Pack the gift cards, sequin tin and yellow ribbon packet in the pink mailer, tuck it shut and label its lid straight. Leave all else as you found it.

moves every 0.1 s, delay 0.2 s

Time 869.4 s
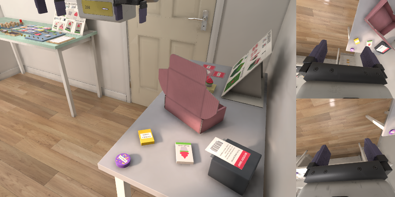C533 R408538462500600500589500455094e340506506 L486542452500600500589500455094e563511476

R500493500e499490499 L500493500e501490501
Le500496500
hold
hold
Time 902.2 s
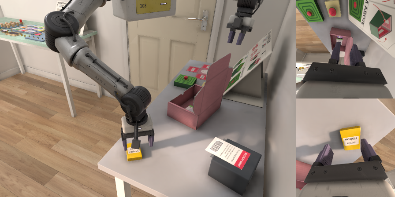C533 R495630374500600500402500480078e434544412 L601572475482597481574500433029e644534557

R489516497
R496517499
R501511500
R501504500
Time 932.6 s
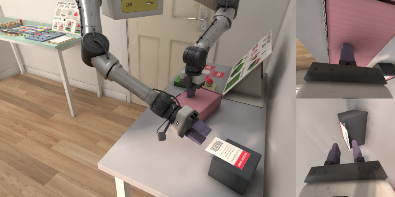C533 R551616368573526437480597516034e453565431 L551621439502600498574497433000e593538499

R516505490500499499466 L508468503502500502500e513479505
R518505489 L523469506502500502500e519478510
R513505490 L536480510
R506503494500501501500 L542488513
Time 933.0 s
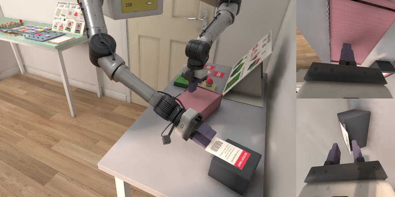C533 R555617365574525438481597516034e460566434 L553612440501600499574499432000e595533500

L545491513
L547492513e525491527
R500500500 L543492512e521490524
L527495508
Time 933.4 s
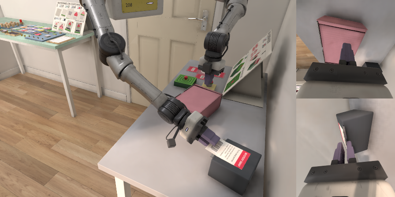C533 R558618363574526438480597516006e468566437 L572607445500600500574500433000e607528510

L509499503
hold
hold
R500489500
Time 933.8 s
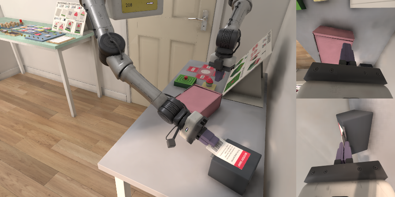C533 R558618363574526437480597517000e468567437 L581605448500600500574500433000e612526517

R500477500
R499472504
R496473508
R495475511
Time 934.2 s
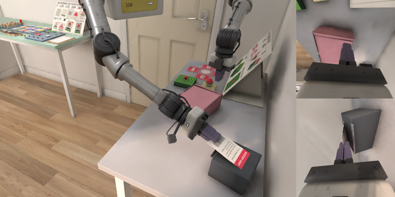C533 R558612363574526437480597517000e464565435 L581605448500600500574500433000e612526516

R496481523
R497489538
R496496548500501500500
R496499550e484500498
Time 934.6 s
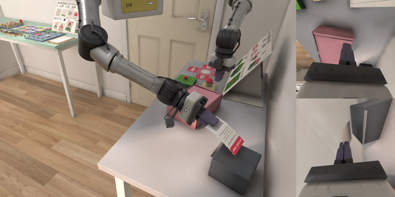C533 R556602371574526437480597516000e453557427 L581605448500600500574500433000e612526516

R498500551e489502500
R498500551500501499500e493505502
R498500552
R498500552
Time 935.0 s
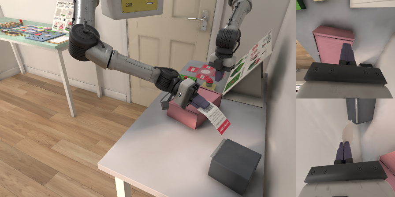C533 R554601393573526436480597517000e446556425 L581605448500600500574500433000e612526516

R498499551
R498499551500501500500e502512507
R498499551e506512507
R498500549e507514509
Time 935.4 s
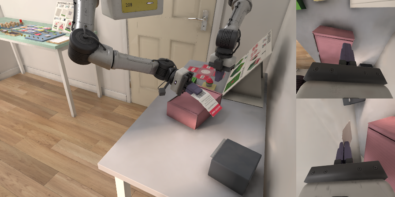C533 R552601416572526436481597517000e444561428 L581605448500600500574500433000e612526516

R498504543e507516510
R498509535500501500500e507515511
R499507520
R500502506
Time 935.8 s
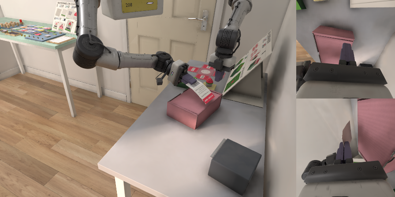C533 R551602436572526435481597517000e447566431 L581605448500600500574500433000e612526516

hold
hold
R500510500 L486504485
R500520501 L471508469
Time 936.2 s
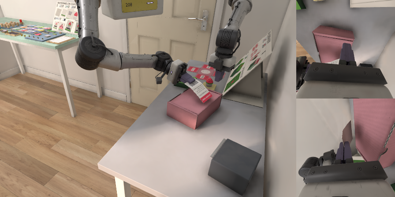C533 R551603439571526434481597517000e448569433 L581605448500600500574500433000e612526516

R497521501 L463511461
R496517503 L466513464
R496515505 L474521472e465516472
R496514504 L480526479
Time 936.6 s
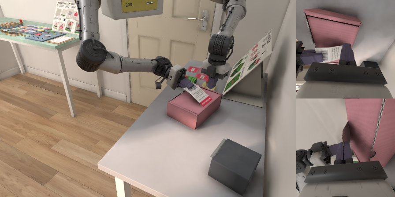C533 R550610439571526434481597517000e448572436 L570609435500600501574501433000e603530506

R497509502 L489524489
R499503501 L497517496
L502511500
R501500500500500500513 L501507500
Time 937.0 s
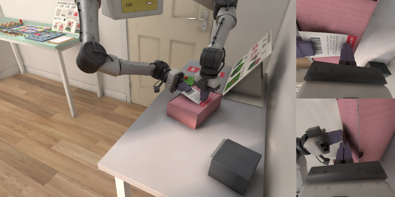C533 R549615441571526435481597517000e447575438 L562618428500600501574501433000e590537497

R500500500e502497498 L500506500
hold
hold
hold
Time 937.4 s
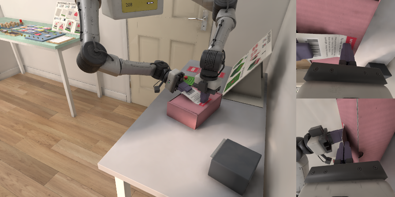C533 R549615441571526435481597517005e447575437 L563620428500600500574500433000e589539497

hold
R498499502
R489497509
R479494518
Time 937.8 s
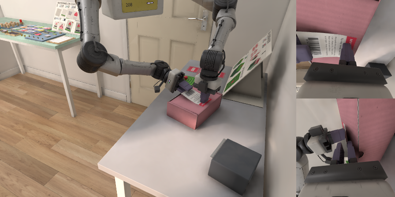C533 R549615441571526435481597517013e448574437 L563620428500600500574500433000e589539497

R470490526
R466486531e479502500 L499504501
R467478531e481500499 L499499502
R472469526e485497498 L496494505500500500500
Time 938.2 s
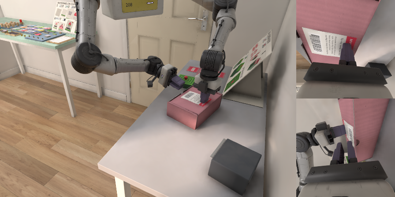C533 R539612449571526435481597517013e442576438 L563620428500600500574500433000e589539497

R479465519e490495496 L486494514
R487467513e495494495 L478499521
R494480506 L484507515
R498493502 L495510505
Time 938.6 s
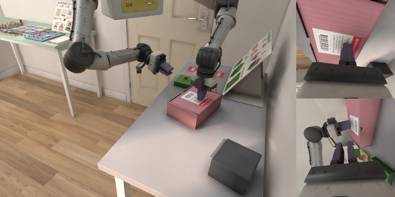C533 R528599460571526435481597517013e435575436 L559618432500600500574500433000e591537498

L500508501
L500504501
L499499501
L496494504
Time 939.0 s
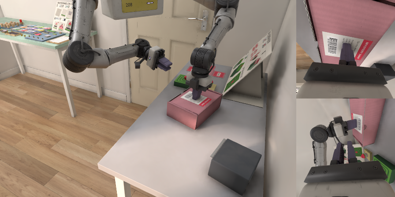C533 R527595460571526435481597517013e435574436 L556620434500600500574500433000e592538498

L486494513
L479499520e503495501
L483507516
R500500500 L493511506
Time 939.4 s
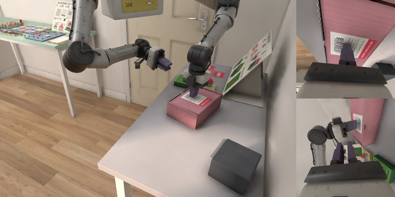C533 R527595461571526435481597517013e435574436 L553618437500600500574500433000e593537499

hold
L501505500
hold
hold
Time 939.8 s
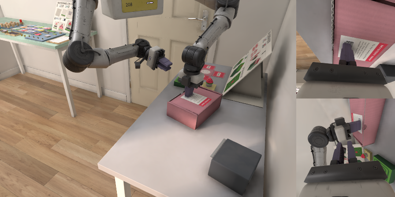C533 R527595461571526435481597517013e435574436 L549620441500600500574500433000e593537499

R495497491500500500540 L502487502
R490495483500500500540 L504469505500500500540
R488494479500500500540 L508461512500500500540
R489494479500500500540 L513466522500500500540e525474517
R489494480500500499540 L517472530500500500540e527475521
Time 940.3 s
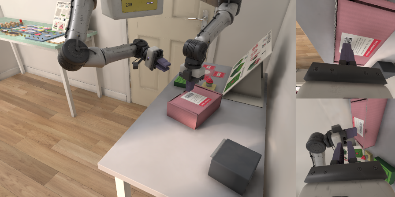C533 R525594456571526435481597517013e431571434 L550612442500600500574500433000e596533500

R489494479500500499540 L519474533500500500540e528478526
R488494479500500500540 L519474535501500500540e528481530
R489495481500500500540 L519473535501500500540e526480531
R493498488500500500540e490494499 L519475534501500500540e524481532
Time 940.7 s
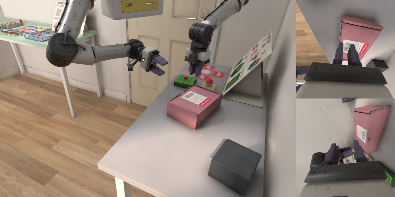C533 R520591447571525435481597517047e422565431 L557599456500600499574499433021e607523509

R498499496500500500533e497496497 L518477532501500500540e521482532
L512485521501500500540
L504495507500500500540
L499500500500500500533
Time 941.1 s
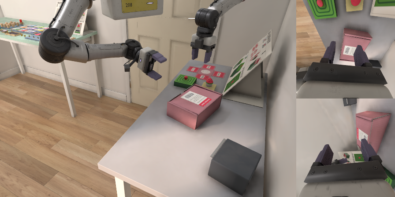C533 R517590442571525435481597517083e417561429 L565589470500600500574500433057e617515523

hold
hold
hold
hold
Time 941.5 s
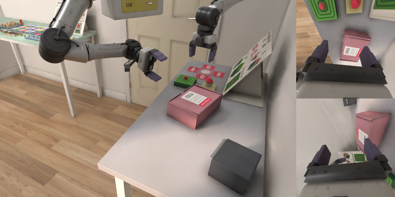C533 R517590443571525435481597517094e417560429 L565588470500600500574500433093e618514525

hold
hold
hold
hold
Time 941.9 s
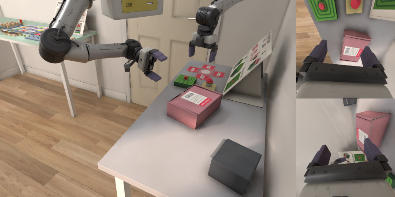C533 R517590442571525435481597517094e417561429 L565588470500600500574500433094e618514525

hold
hold
hold
hold
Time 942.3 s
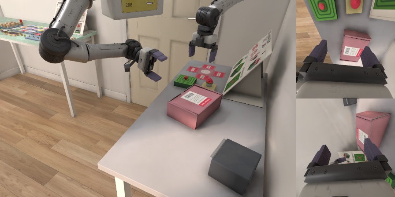C533 R517590443571525435481597517094e418561429 L565589470500600500574500433094e618514525

done
